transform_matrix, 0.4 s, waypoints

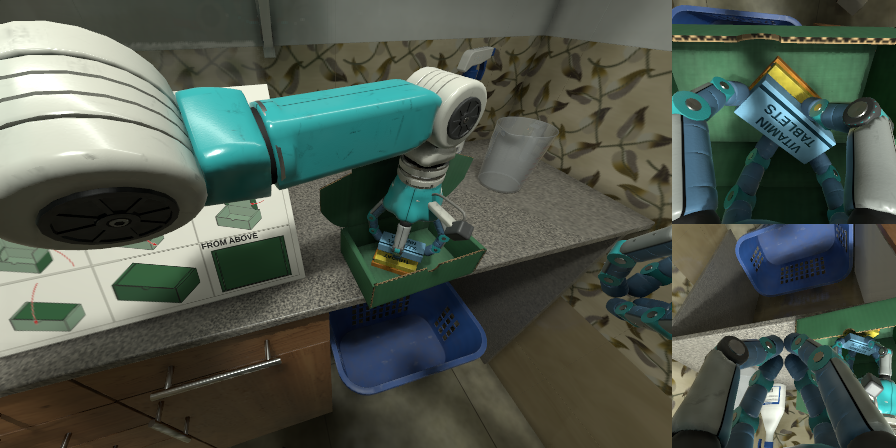R 318 -197 176, 41 0 -91, 52 82 24, 7, tips 0 -10 123, 10 0 127, 0 10 123, -10 0 123. L 467 -29 54, 3 1 -100, -98 21 -2, 27, tips 0 26 123, 42 0 123, 0 -14 123, -38 0 123. Base. Head 12 42. Camera 158 17 357, 73 16 -67, 21 -98 0
right matrix: -0.747 0.524 0.408 0.318 0.575 0.818 0.002 -0.197 -0.333 0.236 -0.913 0.176; gripper: 0.007; thumb: 0.000 -0.010 0.123; index: 0.010 0.000 0.127; middle: 0.000 0.010 0.123; ring: -0.010 0.000 0.123
left matrix: -0.209 -0.978 0.027 0.467 -0.978 0.209 0.010 -0.029 -0.016 -0.024 -1.000 0.054; gripper: 0.027; thumb: 0.000 0.026 0.123; index: 0.042 0.000 0.123; middle: 0.000 -0.014 0.123; ring: -0.038 0.000 0.123
base: 0.000 0.000 0.000
head: 0.211 0.733

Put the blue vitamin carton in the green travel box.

right matrix: -0.748 0.524 0.408 0.318 0.575 0.818 0.002 -0.197 -0.332 0.236 -0.913 0.177; thumb: 0.000 -0.011 0.123; index: 0.009 0.000 0.127
left matrix: -0.208 -0.978 0.030 0.467 -0.978 0.209 0.007 -0.028 -0.013 -0.028 -1.000 0.035; gripper: 0.012; thumb: 0.000 0.015 0.118; index: 0.024 0.001 0.119; middle: 0.000 -0.002 0.117; ring: -0.021 0.000 0.119
base: 0.000 0.000 -0.001
